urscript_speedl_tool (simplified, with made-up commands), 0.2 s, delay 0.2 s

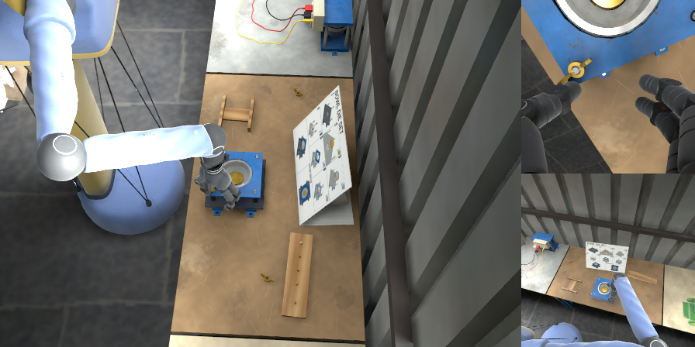R -156 1693 983, 1 100 0, 87 -1 -50, 69, tips 0 -44 176, 15 47 178, -15 47 178. Base. Camera 1811, -1 84 54, 100 1 0

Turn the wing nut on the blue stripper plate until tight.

speedl(in_tool([0.102, 0.053, 0.005, 0.00, 0.00, 0.00]), a=5)
rq_move(133)
set_thumb([0.000, -0.006, -0.003])
set_index([0.000, 0.000, 0.000])
set_middle([0.000, 0.000, 0.000])
set_base([0.000, 0.000, 0.00])
